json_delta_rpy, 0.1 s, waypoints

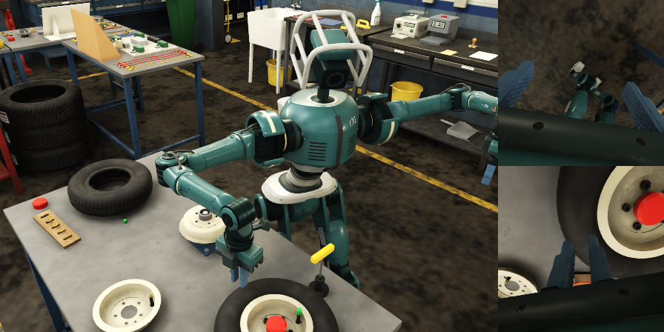R 417 -440 155, 0 0 -100, 85 52 0, 18. L 373 428 245, 0 0 -100, 52 -85 0, 110. Base. Camera 1072 -686 922, -79 32 -53, 37 93 1

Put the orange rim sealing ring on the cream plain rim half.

{"right": {"position": {"x": 41.9, "y": -160.0, "z": -56.4}, "rotation": {"roll": -0.6, "pitch": -0.2, "yaw": -42.4}}, "left": {"position": {"x": 0.1, "y": 0.1, "z": -0.1}, "rotation": {"roll": 0.0, "pitch": 0.1, "yaw": -0.2}}, "base": {"forward": 0.4, "left": 0.3, "turn_left": 0.0}}
